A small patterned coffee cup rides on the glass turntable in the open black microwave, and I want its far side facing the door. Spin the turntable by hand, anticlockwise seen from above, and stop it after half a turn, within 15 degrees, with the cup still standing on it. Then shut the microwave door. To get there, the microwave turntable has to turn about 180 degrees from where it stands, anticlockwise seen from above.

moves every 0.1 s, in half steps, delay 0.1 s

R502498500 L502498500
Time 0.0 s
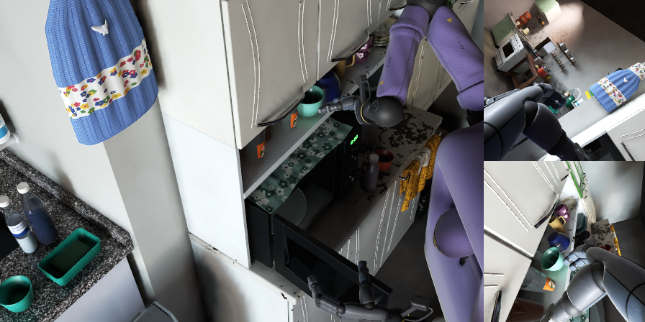C544 R542713522415537538552544574083t517489604i526592607m507592607e599655541 L531714396470490595595492529083t517511604i526408607m507408607e612773338

Rt509506502i500503499m500503499
Rt536528499i500511497m500511497
Rt550554486i500527488m500527488
Rt539573469i500527486m500527486
Rt502574459i500521486m500521486
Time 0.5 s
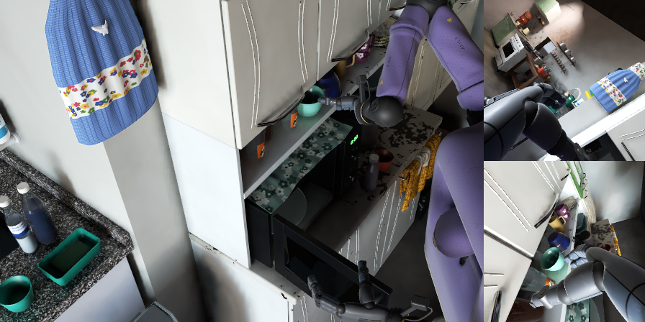C544 R542713522415537538552544574076t551513604i526604603m507604603e599655541 L531714396470490595595492529083t517511604i526408607m507408607e612773338

Rt483551470i500511491m500511491
Rt484524486i500506494m500506494
Rt492507496i500501500m500501500
Rt495501501i500481515m500481515
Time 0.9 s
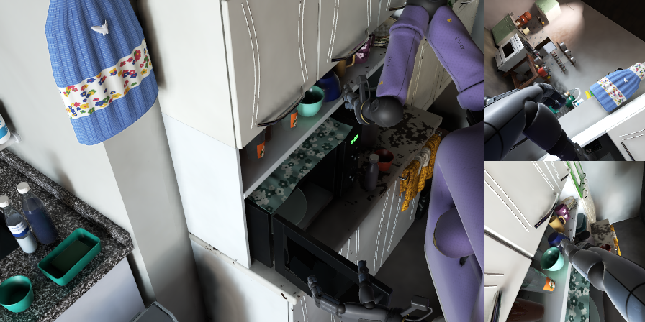C544 R542713522415537538552544574025t556585565i526626589m507626589e599655541 L531714396470490595595492529083t517511604i526408607m507408607e612773338

Rt495499502i500448525m500448525
Rt492499501i500427517m500427517
Rt496498501i500436503m500436503
Rt496499500
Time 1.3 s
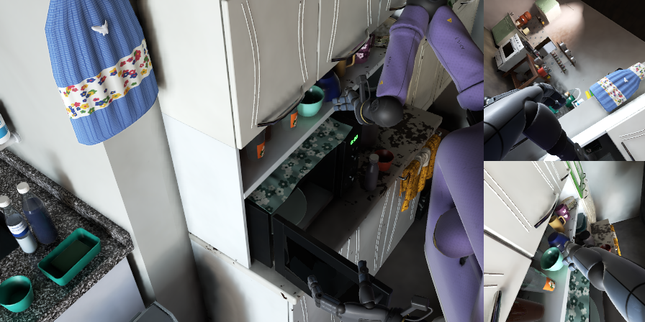C544 R542713522415537538552544574000t549585567i526580613m507580613e599655541 L531714396470490595595492529083t517511604i526408607m507408607e612773338

hold
Rt499500500i500494498m500494498
Rt499500500
hold
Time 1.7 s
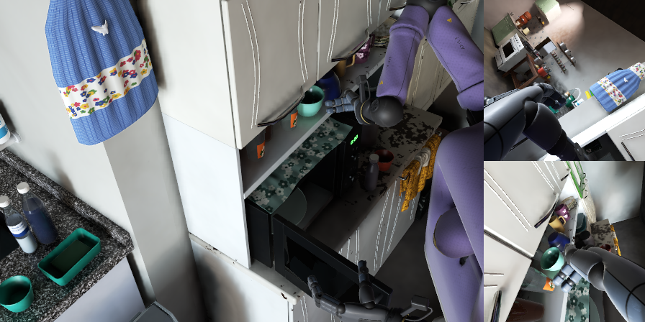C544 R542713522415537538552544574000t545584567i526542607m507542607e599655541 L531714396470490595595492529083t517511604i526408607m507408607e612773338

R504502500496502500500
R504510502492502501500
R502518504486504500500
R504526504480506500500
